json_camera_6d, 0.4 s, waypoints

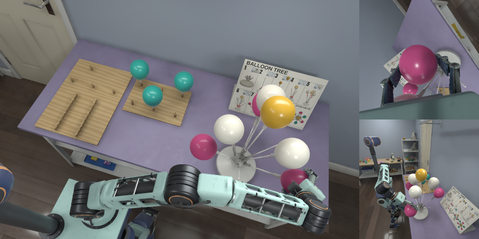R 431 232 935, 28 -8 96, -63 74 24, 99. Base. Camera 1225, 5 -49 -87
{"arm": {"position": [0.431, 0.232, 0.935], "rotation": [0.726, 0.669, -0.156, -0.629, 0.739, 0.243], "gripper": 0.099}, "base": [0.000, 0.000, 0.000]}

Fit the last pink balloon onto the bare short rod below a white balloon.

{"arm": {"position": [0.420, 0.229, 0.957], "rotation": [0.726, 0.670, -0.154, -0.630, 0.738, 0.241], "gripper": 0.094}, "base": [0.000, 0.000, 0.000]}
